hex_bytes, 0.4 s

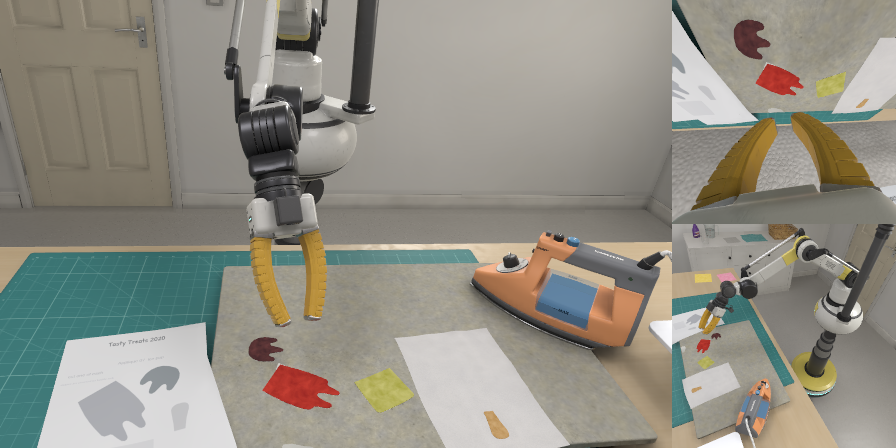R -23 447 534, 21 79 -58, 93 1 36, 23. Camera 1473, 3 48 87, 100 -6 0

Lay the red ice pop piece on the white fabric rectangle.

7E67FC8317F27DE809CB8
